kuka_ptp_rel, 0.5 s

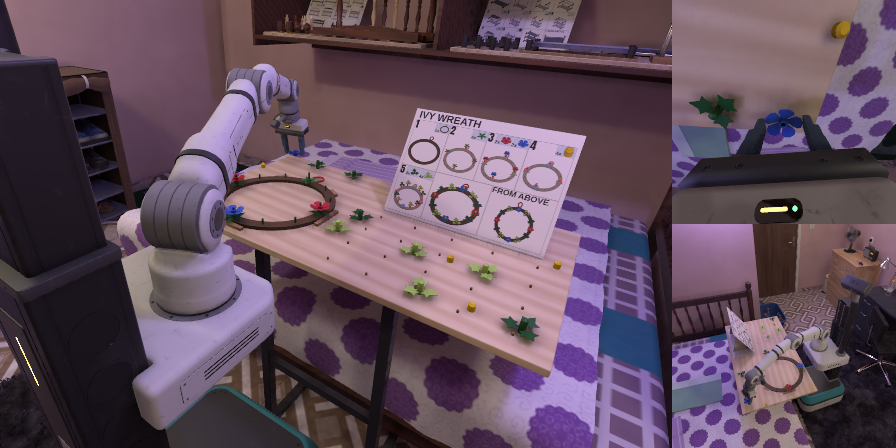R joints -26 64 41 -4 63 17, 780 331 63, 23 4 -97, -17 98 0, 53. Torso joints 375. Base. Camera -304 -523 506, 75 46 -47, 54 -84 4

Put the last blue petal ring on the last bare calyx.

PTP_REL {A1 2.83, A2 -14.66, A3 22.74, A4 2.56, A5 -8.45, A6 -11.68}
GRIP(46.7)
